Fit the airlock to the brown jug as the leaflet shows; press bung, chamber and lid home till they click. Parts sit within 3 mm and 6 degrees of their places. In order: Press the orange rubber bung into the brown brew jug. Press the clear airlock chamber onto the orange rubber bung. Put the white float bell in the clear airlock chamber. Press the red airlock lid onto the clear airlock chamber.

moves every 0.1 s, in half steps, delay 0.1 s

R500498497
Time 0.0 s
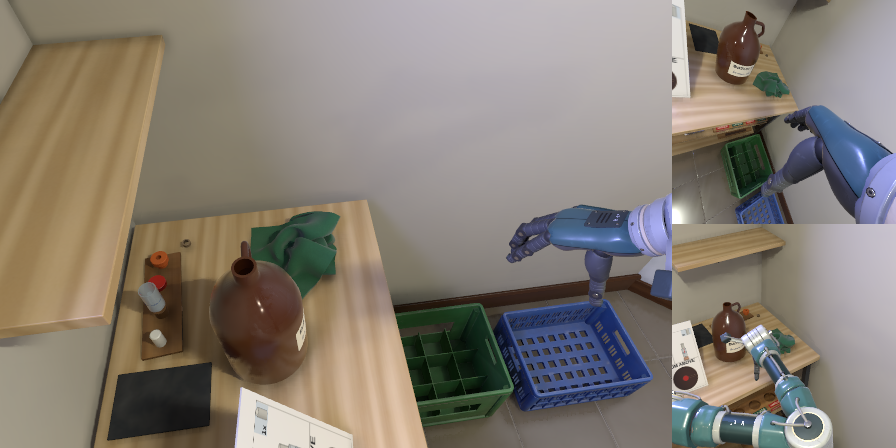C551 R576636336500600500423500564096t515488623i521606624m504606625r487607622l472604602e677588312

hold
Ri501500500r500489501l500498501
Ri502500500m501500500r500458494l502476507
Ri502500500m502500500r502437467l506446496
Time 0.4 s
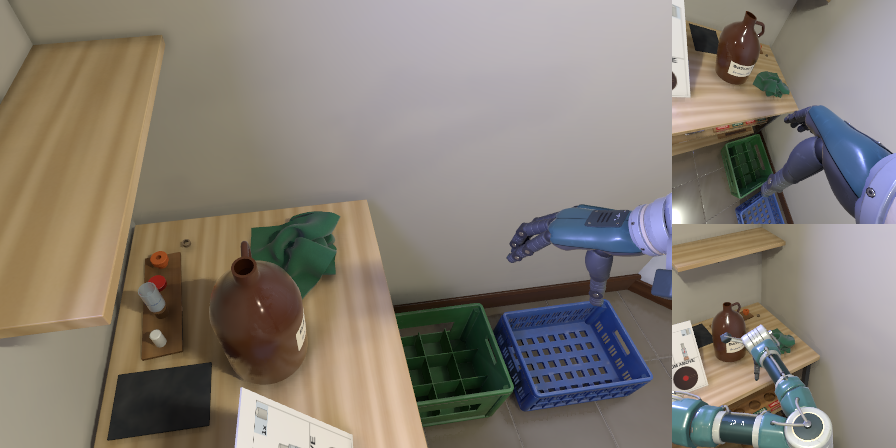C551 R576636336500600500423500564096t515488623i522605624m504606625r487599622l472602603e677588312

Rm502500500r503449447l507439468
Rr502477457l505461455
Rl501488465
Rr500500496l500500486
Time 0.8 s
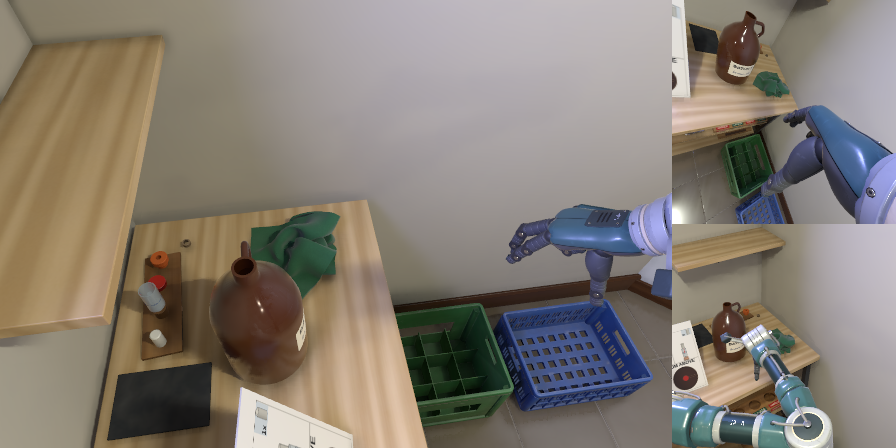C551 R576636336500600500424500564096t515488623i523606624m506606625r490540572l479537570e677588312

Ri501498501r500501495l500501493
R503502506t500506501i500491501m500494500
R514506521t500511501i500486501m500488500
R526510540t500511501i500488500m500488500r500500499
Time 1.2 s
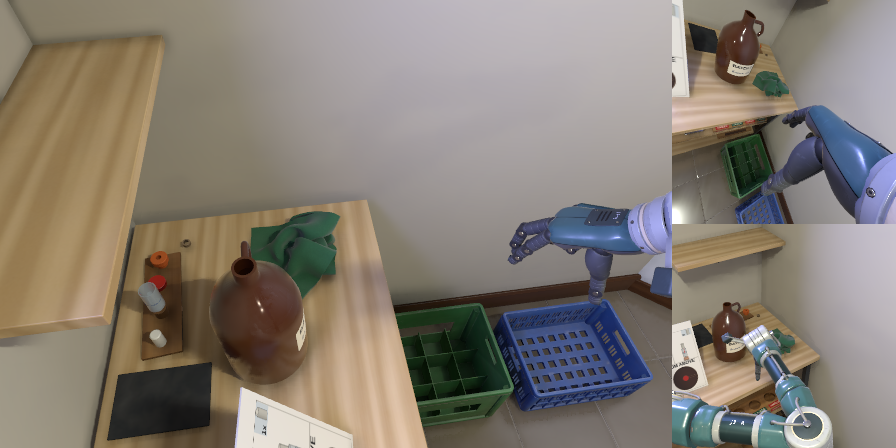C551 R577637337500600500423500564095t515491624i523599626m506603625r490541567l478539560e678588312

R538512556t500512500i500490500m500488500
R543514566t500513500i500490500m500488500
R545516570t500512500i500496500m500489500
R543516569t500506500i500496500m500495500
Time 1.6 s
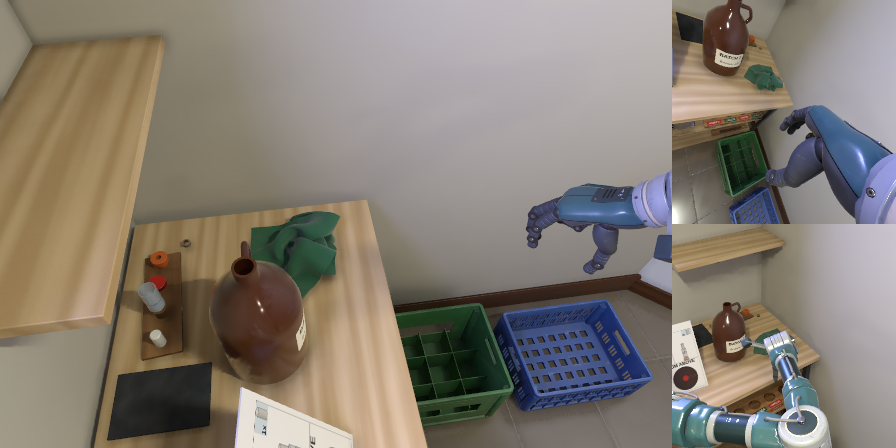C551 R585640350500600500423500564064t515507624i523585626m506587625r490540566l478539559e681580307

R541514564500498500500t500501500i500499500
R534512552t500507500i500494500m500497500r500500498l501501499
R526510537t500501500i500498500m500498500r500499500l501500500
R515504519t500506500i500497500m500496500r500500499
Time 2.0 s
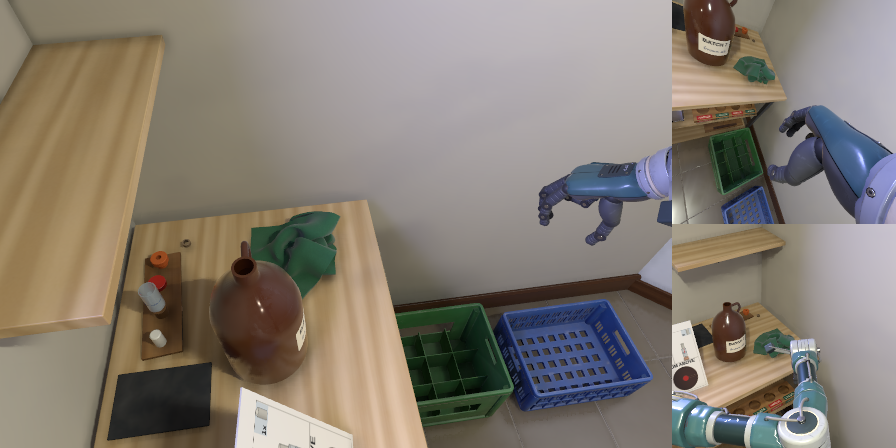C551 R594643364500600499423500564053t515514624i523581626m506582625r490540565l479539559e682580306

R504500504t500498500i500501500m501500500r500500501l500500501
Rm500501500
hold
hold
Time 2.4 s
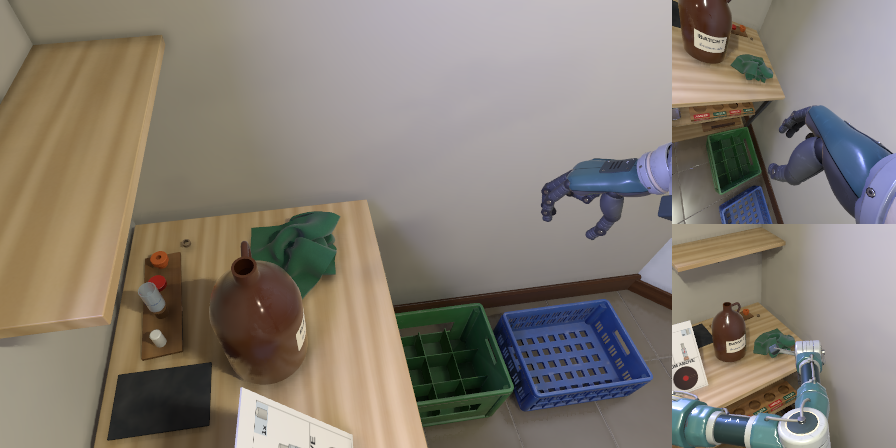C551 R595644366500600500423500564054t515513624i523581626m506582625r490540566l479539560e682580306

hold
hold
R500498494
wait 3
B501498503
B505493511
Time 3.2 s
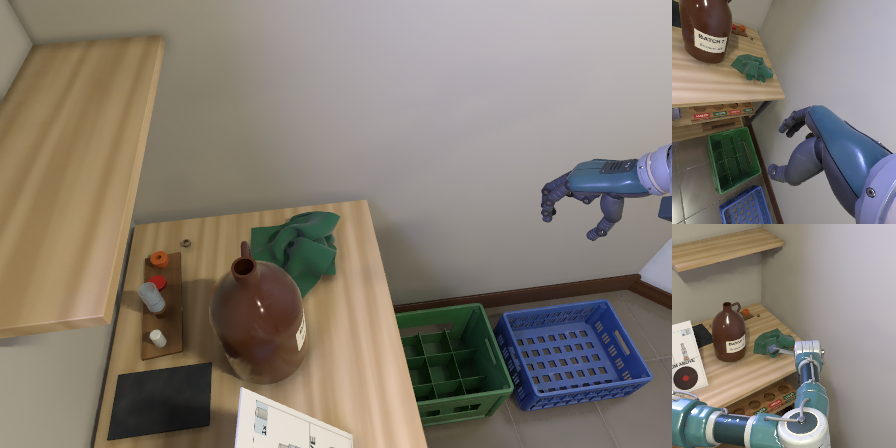C551 R595644365500600500423500564054t515513624i523581626m506582625r490540566l479539560e682580306

B509485521
B514477532
B519471541
B523466549
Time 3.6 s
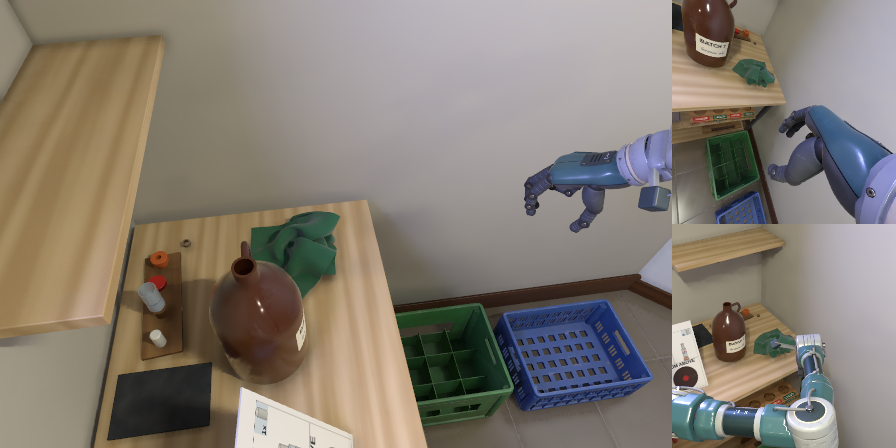C551 R587643370500600500419500559054t515513624i523581626m506582625r490540566l479539560e677580317

B525462555
B527459559
B529457562
B529457563
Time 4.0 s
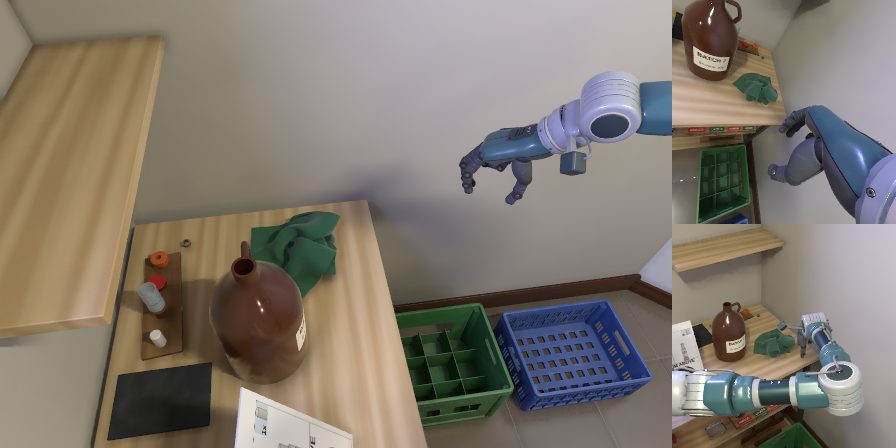C551 R562643385500600500411500545054t515513624i523581626m506582625r490540566l479539560e660580346

B528458561
B527461558
B525464553
B521468547
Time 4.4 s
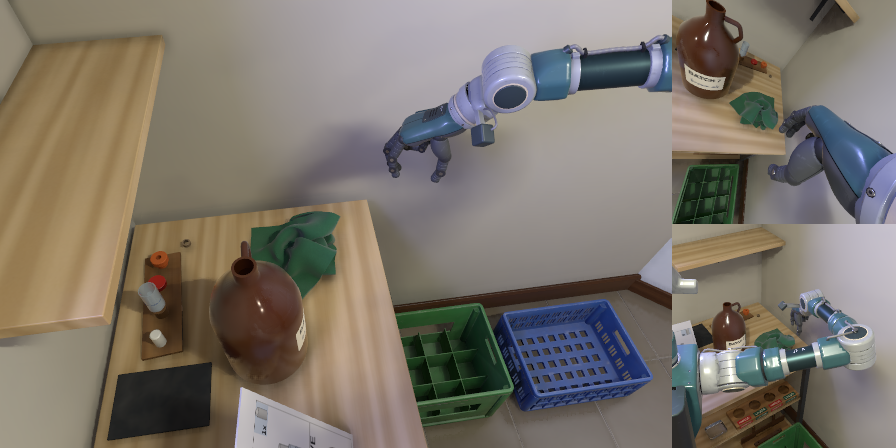C551 R532644396500600500404500528054t515513624i523581626m506582625r490540566l479539560e635580375

B517473539
B513480529
B509487519
B504494509
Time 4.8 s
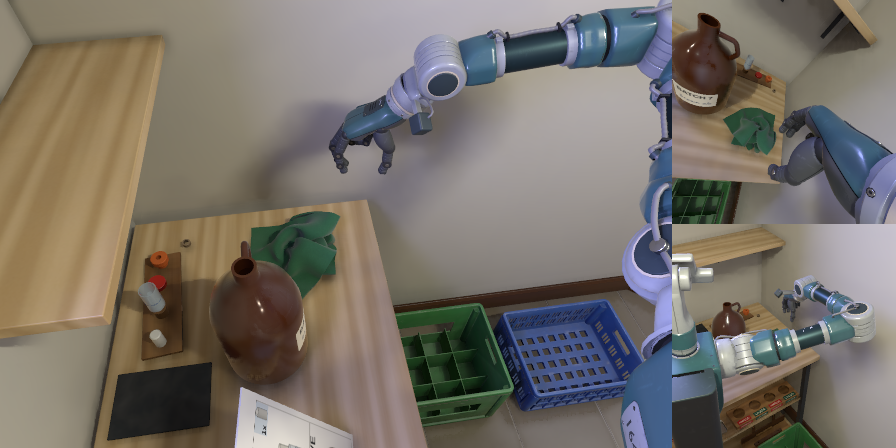C551 R510644400501600500401501516054t515513624i523581626m506582625r490540566l479539560e615580392

hold
B500499500
B500498502
B501497504
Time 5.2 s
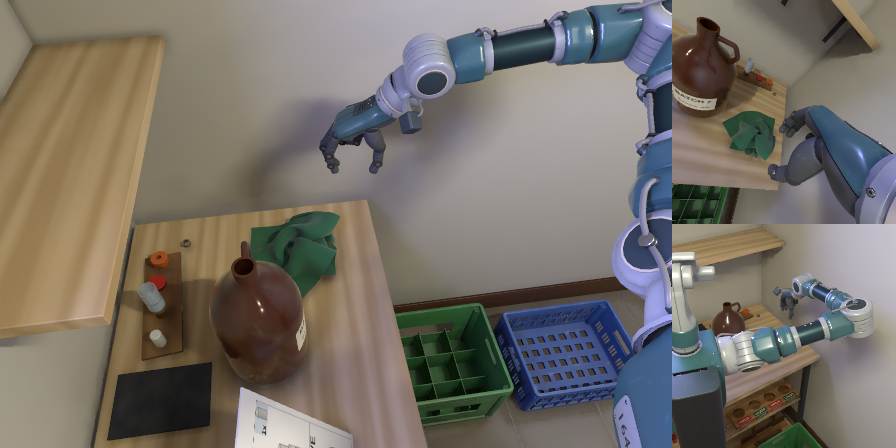C551 R508643399500600500401500514054t515513624i523581626m506582625r490540566l479539560e613580394

B502496506
B504495507
R501498496 B504494508
B504494508
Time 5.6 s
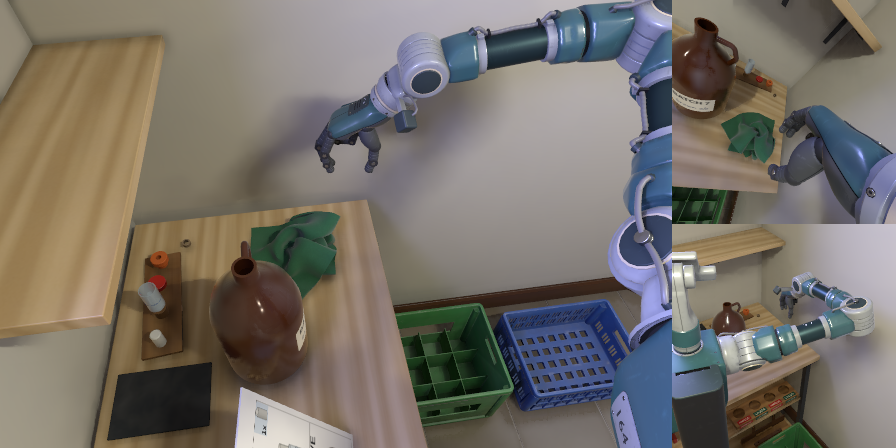C551 R505643400500600500401500513054t515513624i523581626m506582625r490540566l479539560e610580396

B504493509
B504493510
B504492511
B505492512
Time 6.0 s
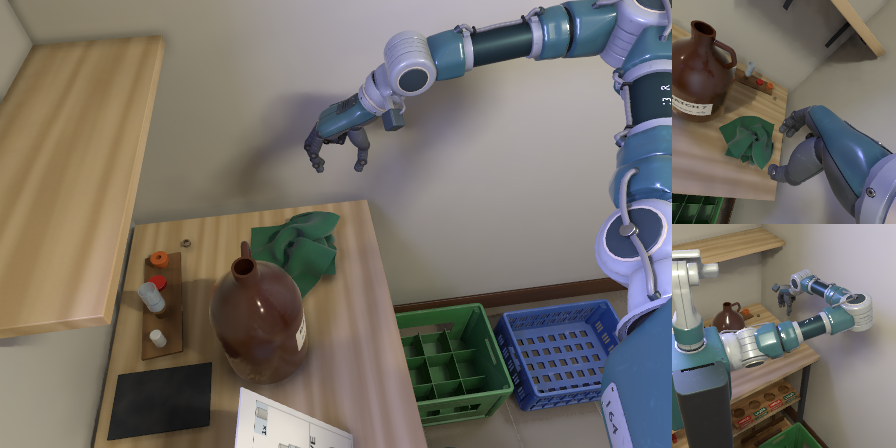C551 R500643400500600500401500510054t515513624i523581626m506582625r490540566l479539560e605580399

B506491512
B506491513
B505491513
B505491513
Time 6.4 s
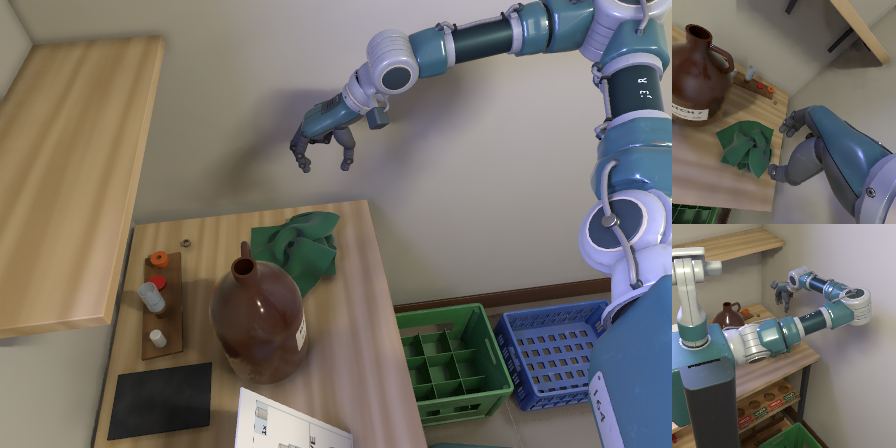C551 R494643401500600500400500507054t515513624i523581626m506582625r490540566l479539560e599580403

B506491513
B506491513
B505491512
B505492512
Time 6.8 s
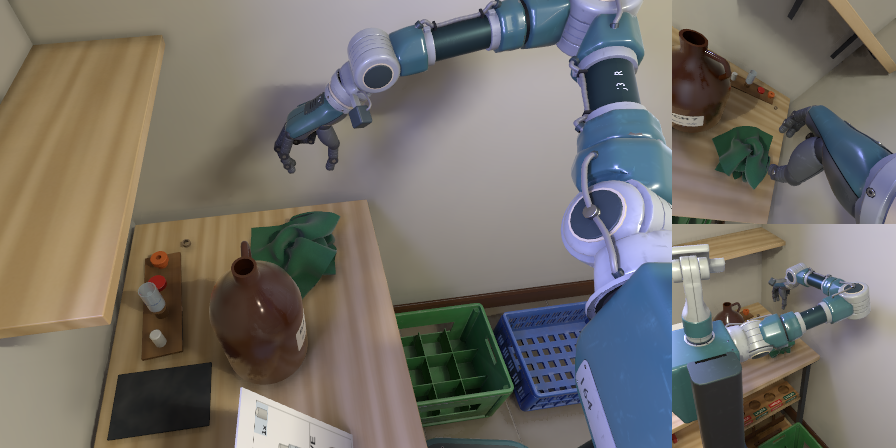C551 R487643400500600500400500503054t515513624i523581626m506582625r490540566l479539560e592580407

B505492512
B505492511
B505492510
B504493510
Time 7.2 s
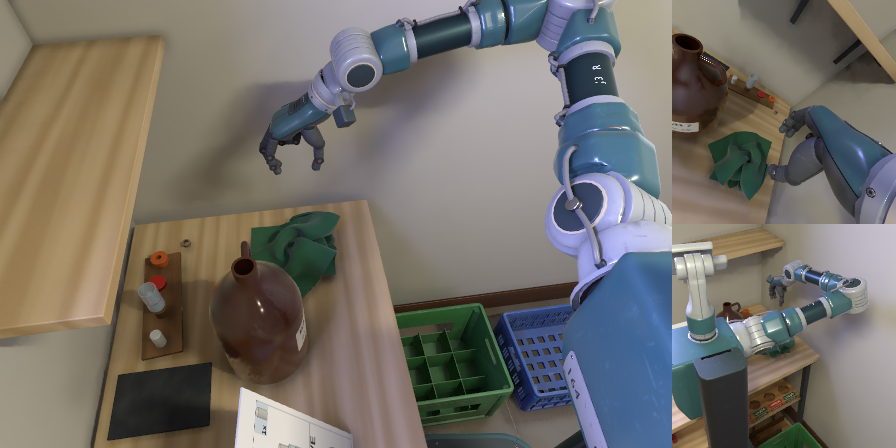C551 R481643400500600500400500499054t515513624i523581626m506582625r490540566l479539560e585580411

B504494509
B503495508
B503495507
B502496506
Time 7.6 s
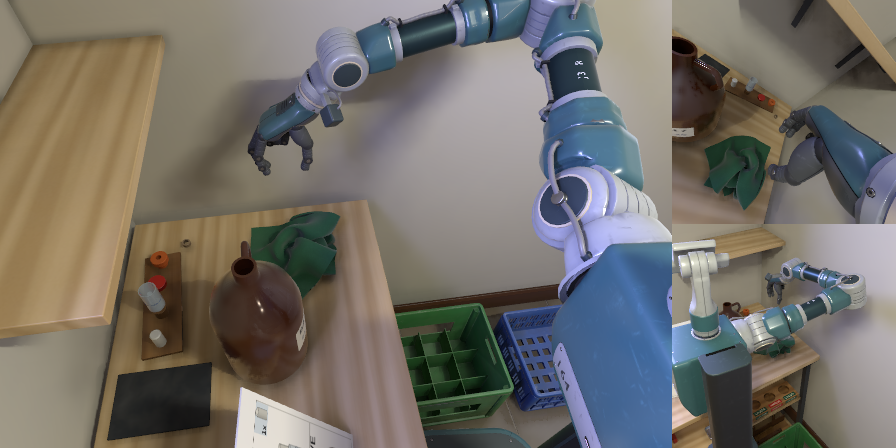C551 R476643400500600500400500496054t515513624i523581626m506582625r490540566l479539560e580580413

B502497504
B501498503
hold
B500499501
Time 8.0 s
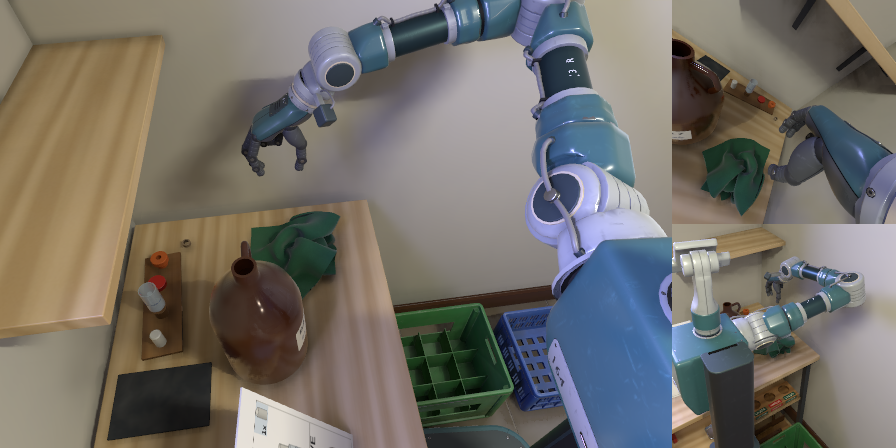C551 R473643400500600500400500495054t515513624i523581626m506582625r490540566l479539560e577580415

hold
B501499501
B501499502
B501498503
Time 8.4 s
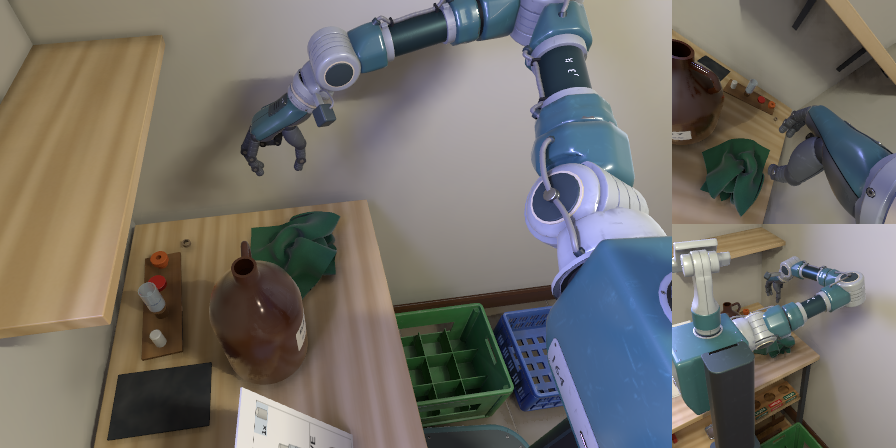C551 R473643400500600500400500495054t515513624i523581626m506582625r490540566l479539560e577580415

B502498503
B502497504
B502497504
B502496505
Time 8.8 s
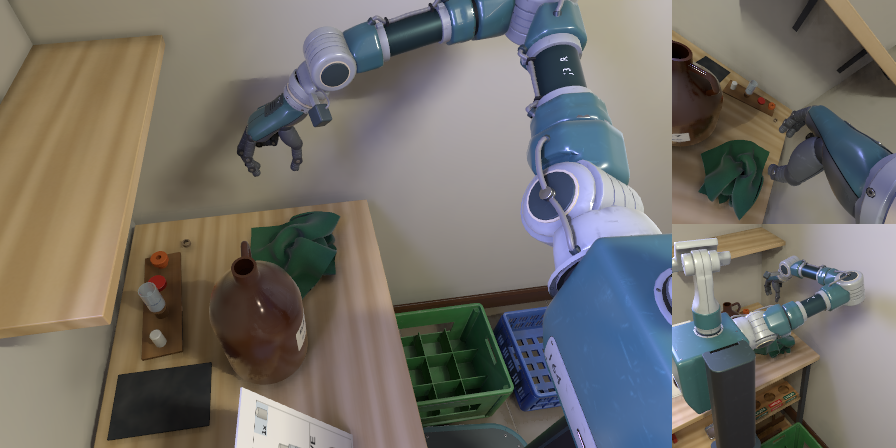C551 R471643399500600500400500494054t515513624i523581626m506582625r490540566l479539560e575580416

B502496505
B502496506
B503496506
B503496506
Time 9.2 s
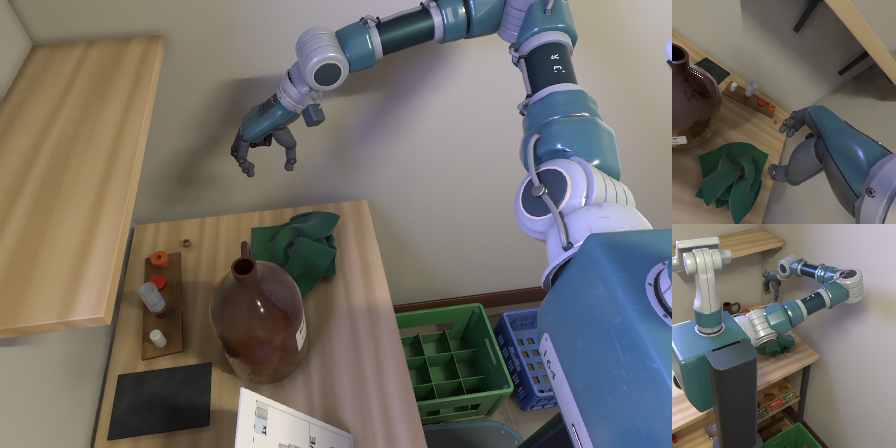C551 R469643399500600500400500492054t515513624i523581626m506582625r490540566l479539560e572580417

B503495506
B503495507
B503496507
B502496506
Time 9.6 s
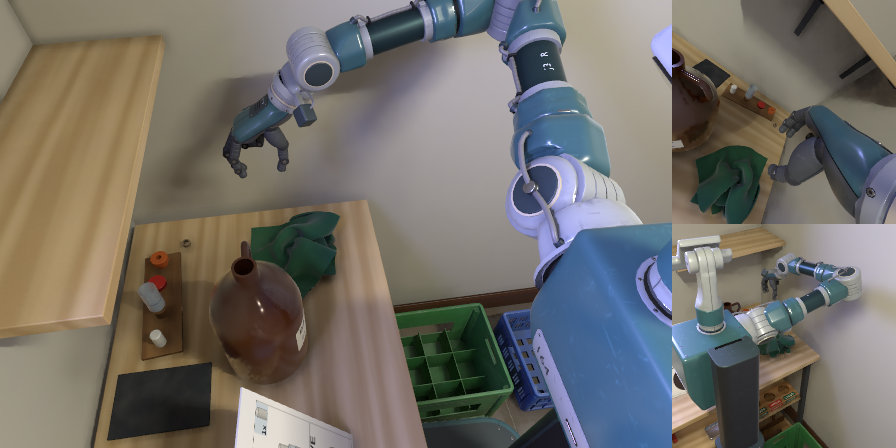C551 R465643399500600500400500490054t515513624i523581626m506582625r490540566l479539560e568580419

B499501498
hold
hold
hold
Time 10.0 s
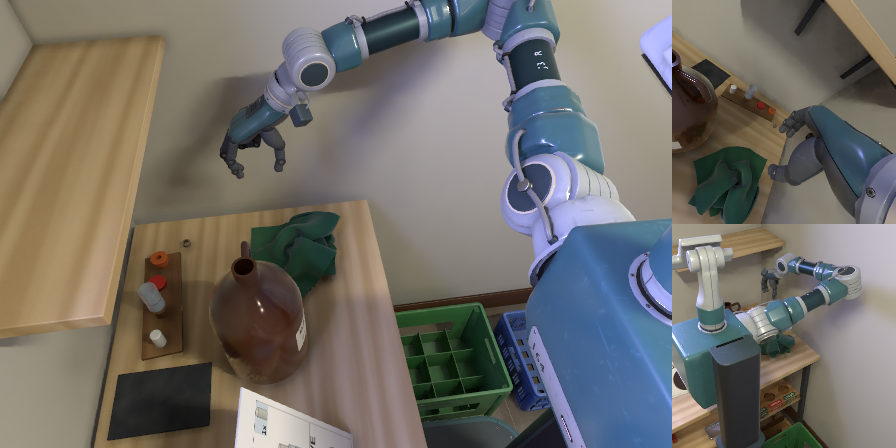C551 R465644399501600500401500490054t515513624i523581626m506582625r490540566l479539560e568580419

hold
hold
hold
hold
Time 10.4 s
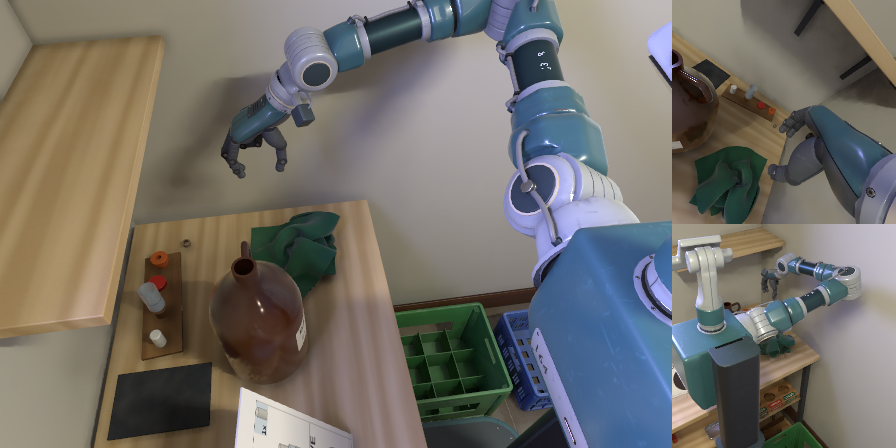C551 R465644399500600500401500490054t515513624i523581626m506582625r490540566l479539560e568580419

hold
hold
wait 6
B499502497
B497504494
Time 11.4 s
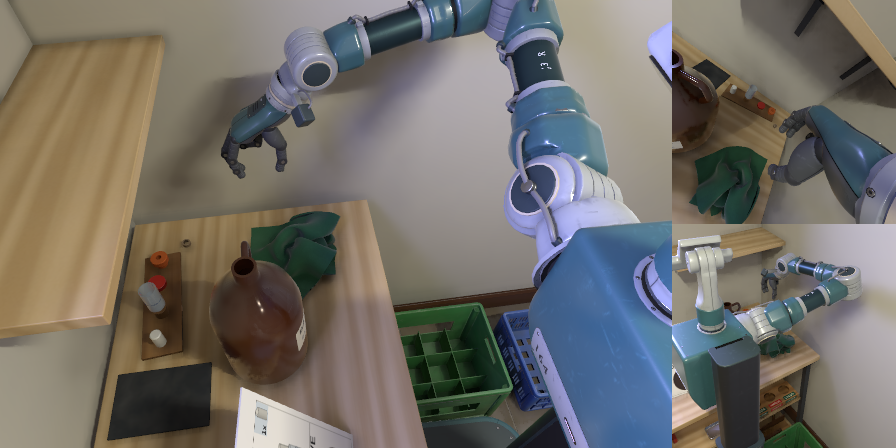C551 R465643399500600500401500490054t515513624i523581626m506582625r490540566l479539560e568580419

B497505493
B498504495
R502504498 B501498502
R498518500e498518500
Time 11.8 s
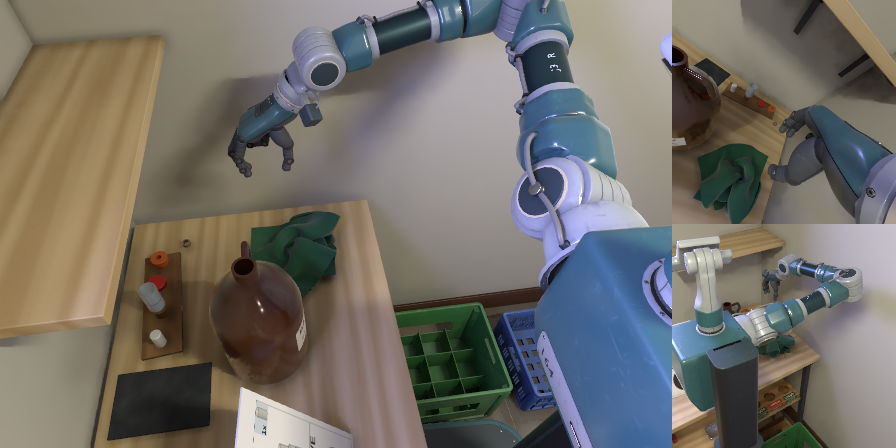C551 R468643399500600500400500492054t515513624i523581626m506582625r490540566l479539560e571580417

R496534502e500536500
R500544498e500548500
R506544492e500548500
R506546494e500548500
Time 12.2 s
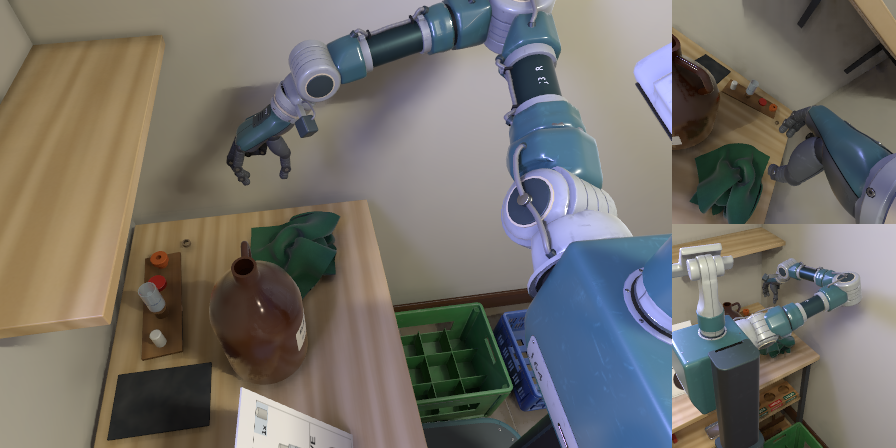C551 R466650400500600500400500491054t515513624i523581626m506582625r490540566l479539560e570586418

R502538498e500546500
R500522500e500530500
hold
hold
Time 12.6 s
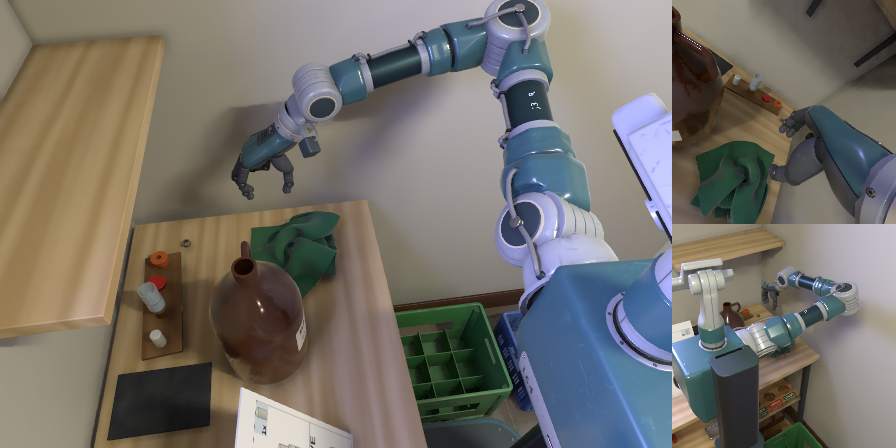C551 R466658399500600500400500491054t515513624i523581626m506582625r490540566l479539560e570595418

hold
hold
R488510501
R472518501
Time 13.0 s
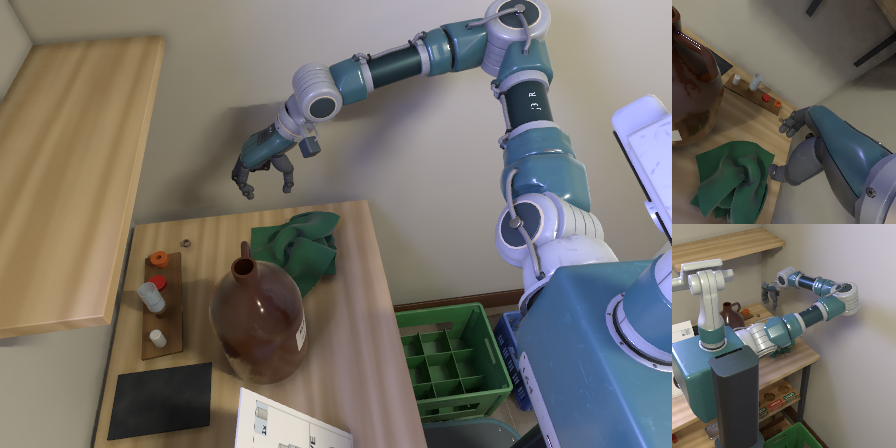C551 R466658399500600500400500491054t515513624i523581626m506582625r490540566l479539560e570595418

R456528504500502500500
R442534507
R424542510500504502500
R411544515
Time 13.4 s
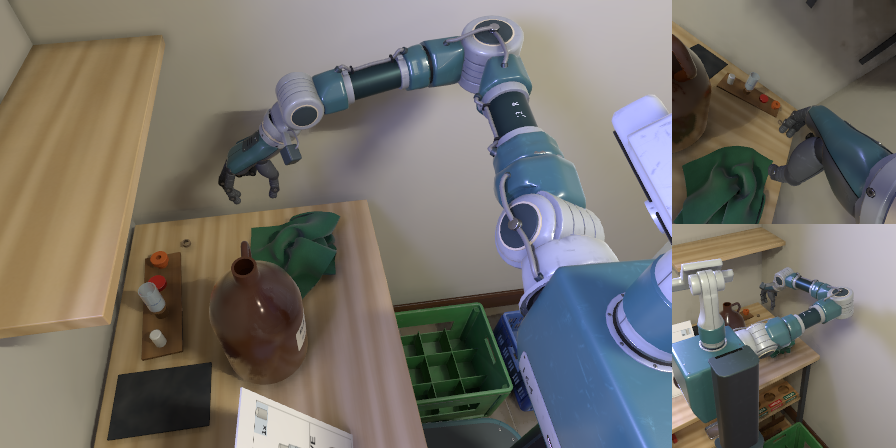C551 R457664401501600500400501492054t515513624i523581626m506582625r490540566l479539560e561606420

R407546519502504502500
R405542517502506502500
R402538509502506502500e403584451
R400536501502506502500
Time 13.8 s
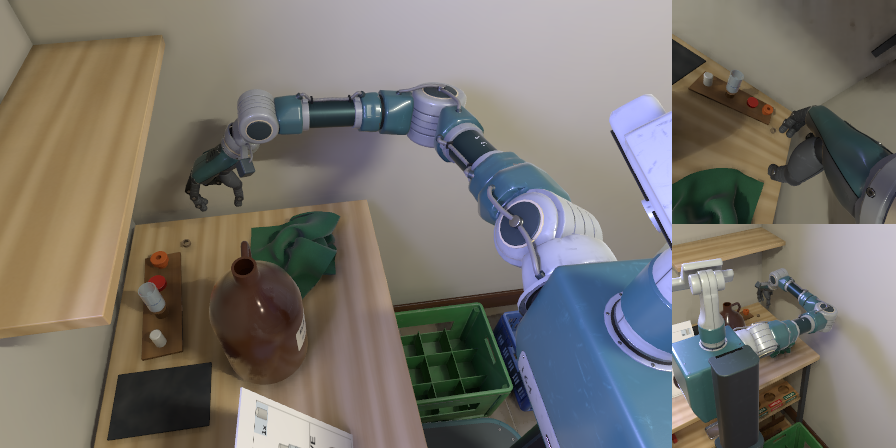C551 R437675405501600499400501495054t515513624i523581626m506582625r490540566l479539560e543634416

R401534487
R405536475502504502500
R410536469502506502500
R418538468
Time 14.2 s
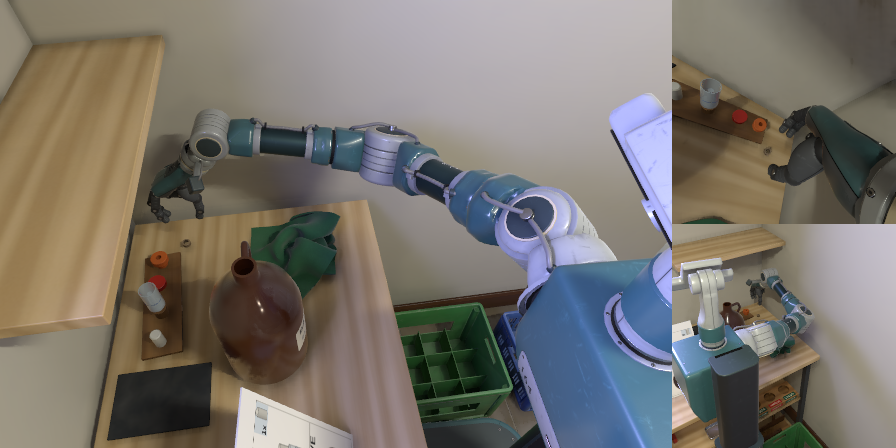C551 R416684403501600499400501498054t515513624i523581626m506582625r490540566l479539560e521644402

R435538473
R453534480502502504500
R473528489
R488522495
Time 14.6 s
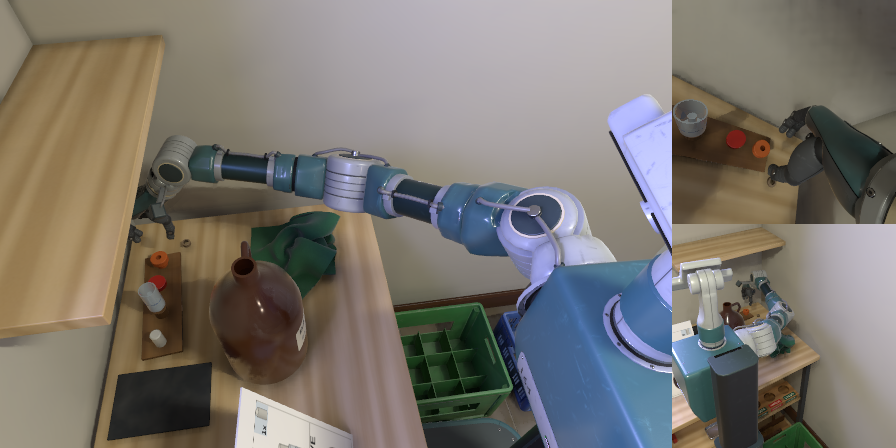C551 R401693397501600499400501500054t515513624i523581626m506582625r490540566l479539560e507646388

R498512496
hold
hold
hold
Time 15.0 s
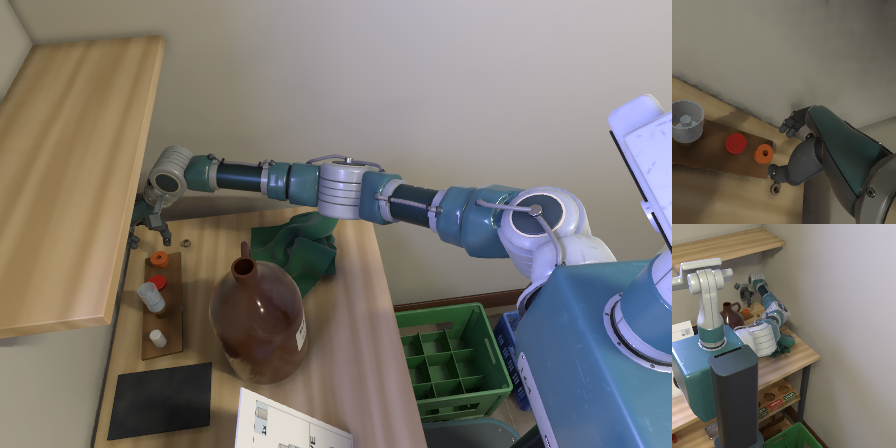C551 R399697396500600500400500501054t515513624i523581626m506582625r490540566l479539560e505646385

hold
hold
R504496500
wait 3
R504518494
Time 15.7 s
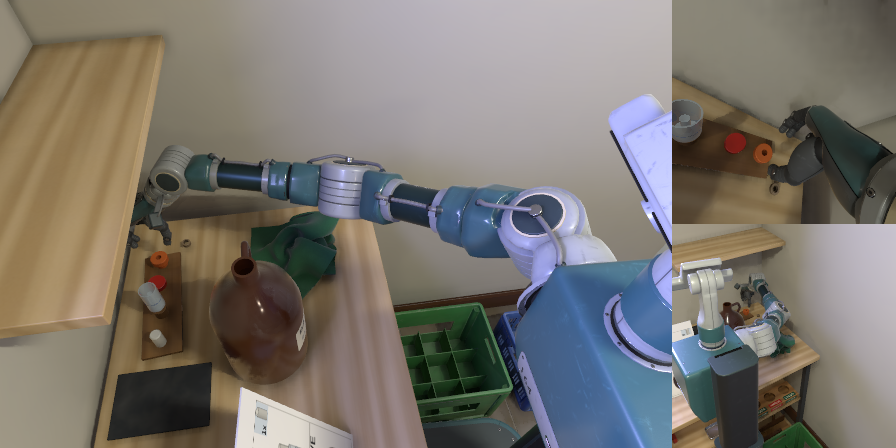C551 R399697397500600500400500501054t515513624i523581626m506582625r490540566l479539560e505646385

R505538490
R505546490
R506540492
R506530494
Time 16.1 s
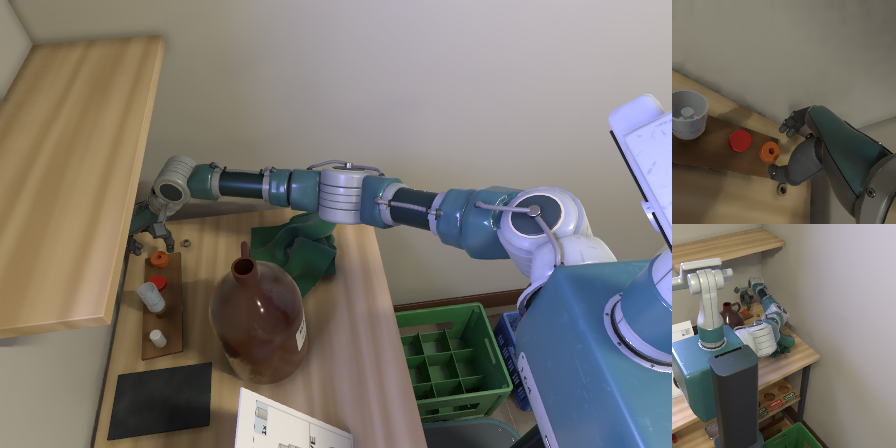C551 R400703395500600500400500501054t515513624i523581626m506582625r490540566l479539560e505649384

R504520498
R504512498
R504506496
R504502496
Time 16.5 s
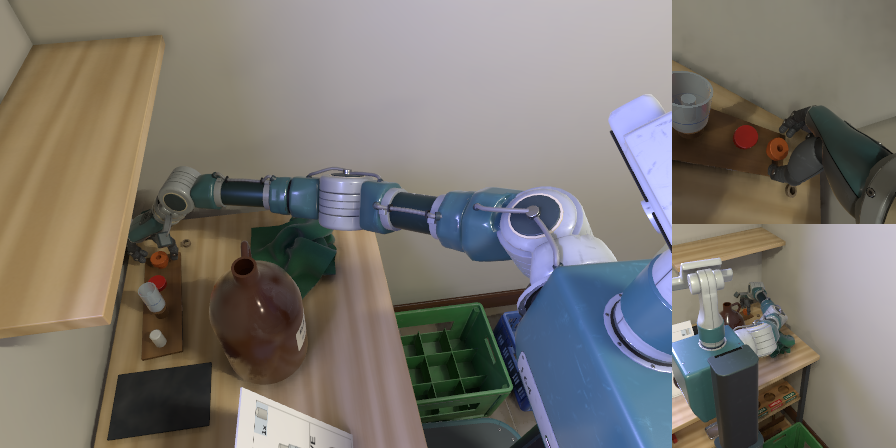C551 R400709395500600500400500501054t515513624i523581626m506582625r490540566l479539560e505651382

hold
hold
hold
Rt500505500i500495500m500495500
R504498498
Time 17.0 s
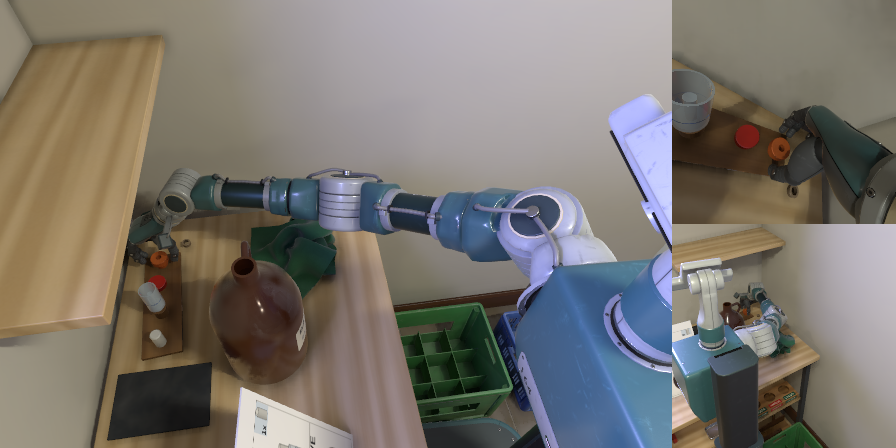C551 R400710395500600500400500501054t515513624i523581626m506582625r490540566l479539560e505651382

Rt500505500i500495500m500495500
Rt500504500i500495500m500495500
R502498498t500504500i500494500m500495500
Rt500504500i500494500m500495500
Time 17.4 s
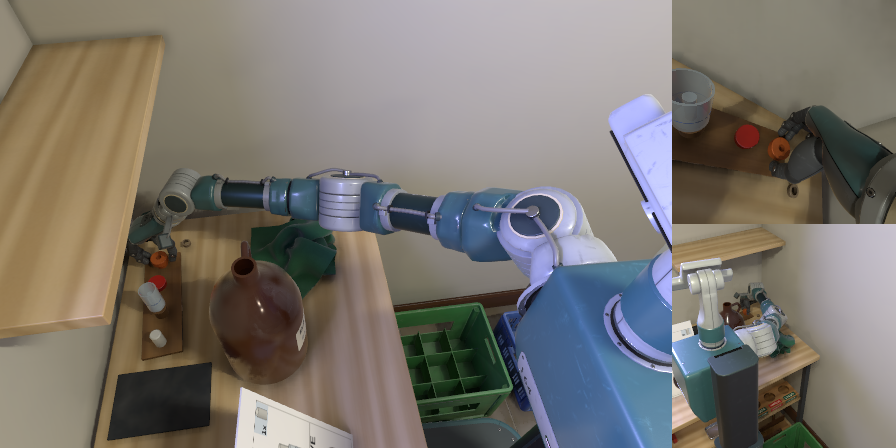C551 R400710395500600500400500501041t515519624i523574626m506575625r490540566l479539560e505651382

Rt500504500i500494500m500495500
Rt500504500i500494500m500495500
Rt500504500i500494500m500495500
Rt499500500i500499500m500495500
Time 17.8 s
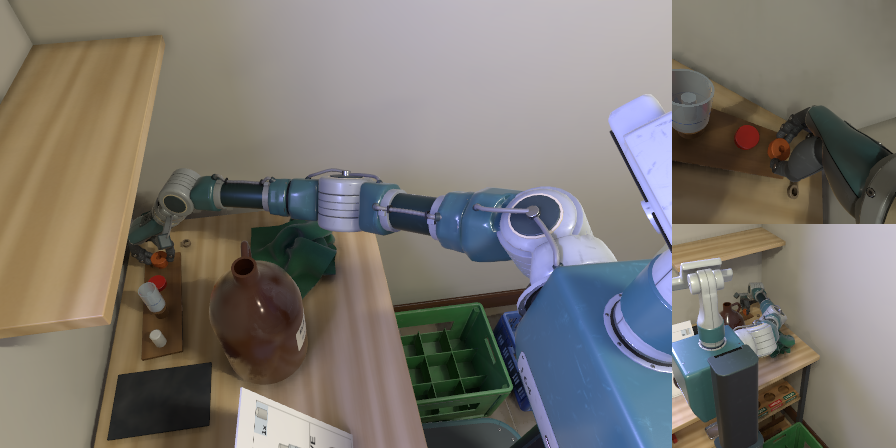C551 R400710395500600500400500501031t515522625i524568626m506569626r490540566l479539560e504651382

Rt500506499i500496499m500498499
R506496498t501518495i499491497m500493497r500500497l500500498
R506482498t503529491i498486495m500489495l501500497
R506466498t502523493i498488496m500490496r500500497
R508448496t502522494m500490496r500500497l501501497
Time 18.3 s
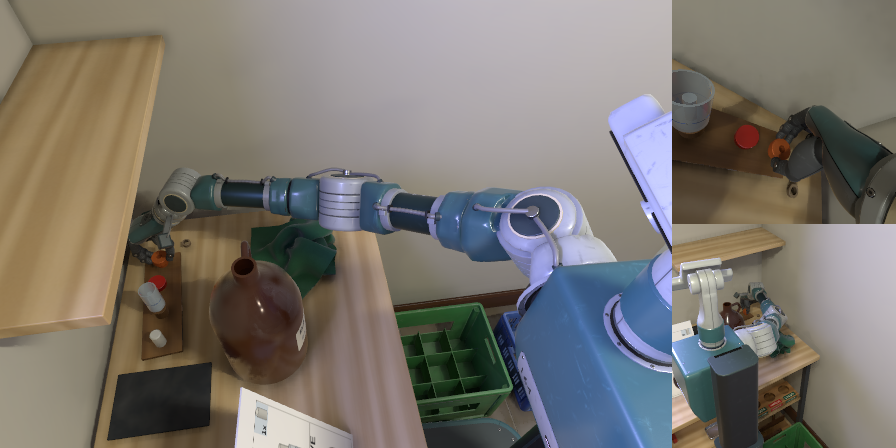C551 R400709395500600500400500501027t515524624i524565625m506567625r490540564l479539558e505651383

R512432495502498500500r500500497
R527420489500496500500r500500497l500500498e524480541
R543414482500494500500r500500497l500500498
R561418477500492500500t502522493i499488496m499489496l500500498
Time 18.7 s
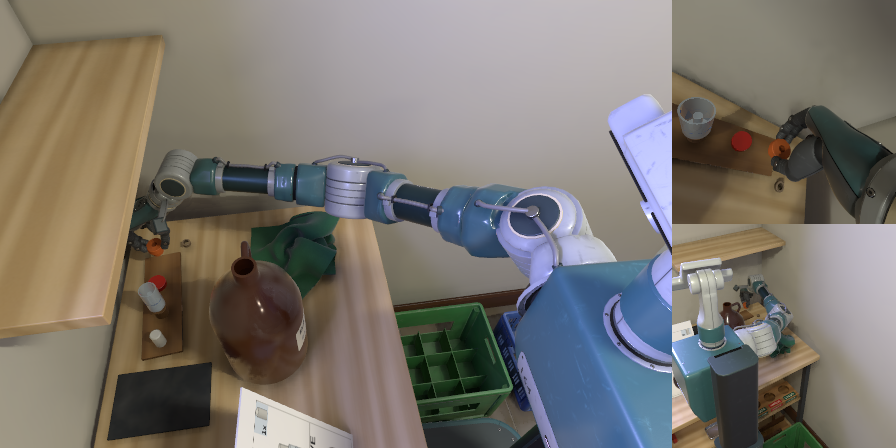C551 R402695394500600500400500499025t515525624i524565625m506566625r490540561l479540555e509648389

R569424470500492498500t502525492i498486496m499488496r500501497l500501498
R574432464498492498500t503528490i498485495m499487495l500501498
R576436460498492498500t503530489i498484495m500486494
R574436456500492498500r500501499l500501499
